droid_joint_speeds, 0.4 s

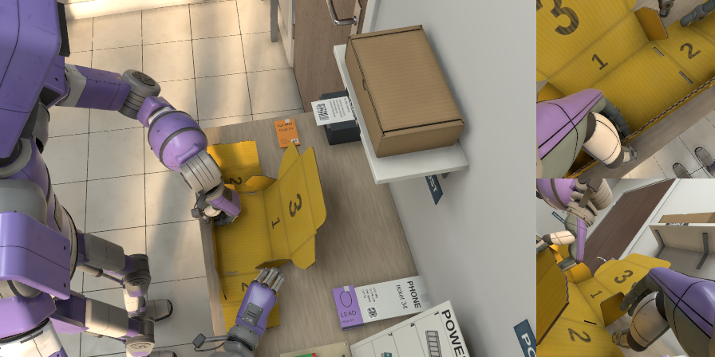R joints 27 55 -48 91 -6 29 50, 438 -152 45, 43 57 -70, 42 56 71, 30, tips 15 24 125, 21 70 126, 4 70 125, -13 69 121. L joints 49 26 -63 111 35 -97 62, 336 34 18, -46 3 -89, -89 6 46, 11, tips 15 -31 124, 20 -57 123, 4 -57 122, -12 -57 121. Torso joints 511. Base. Camera 391 -522 1214, 7 47 -88, 98 -18 -2

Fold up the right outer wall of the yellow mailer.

[-1.52, 0.06, 1.09, 0.62, 0.61, -0.05, -0.81, 0.55, 0.000, -0.003, 0.000, 0.000, 0.004, 0.000, 0.000, 0.005, 0.000, 0.000, 0.006, 0.000, 0.00, 0.00, 0.00, -0.01, 0.00, 0.00, 0.00, 0.85, 0.000, 0.000, 0.000, 0.000, 0.000, 0.000, 0.000, 0.000, 0.000, 0.000, 0.000, 0.000, 0.000, 0.000, 0.000, 0.000]
